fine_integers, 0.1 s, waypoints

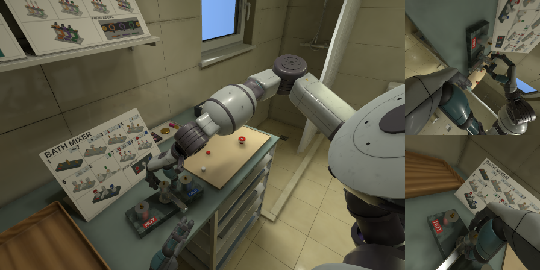R 707 88 917, -1 -2 -100, 92 40 -2, 43, tips 21 26 153, 34 89 154, 9 89 154. L 503 178 973, 7 -85 52, -45 44 78, 119, tips 21 14 152, 30 -130 154, 6 -130 154. Base. Camera 236 388 1504, 56 -61 -56, -75 -67 -1
70697,8831,91667,17144,26232,-375,4271,2121,2621,15309,3363,8934,15441,899,8929,15435,50278,17836,97259,10164,-1712,4586,11900,2140,1356,15193,2991,-12961,15359,576,-13012,15448,0,0,0

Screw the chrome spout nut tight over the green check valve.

70688,8871,91741,12488,28839,-165,4273,2136,2634,15312,3417,8956,15434,900,8919,15439,50329,17903,97196,10071,-1713,4727,11900,2136,1350,15194,2991,-12959,15360,574,-13010,15448,13,-50,-6
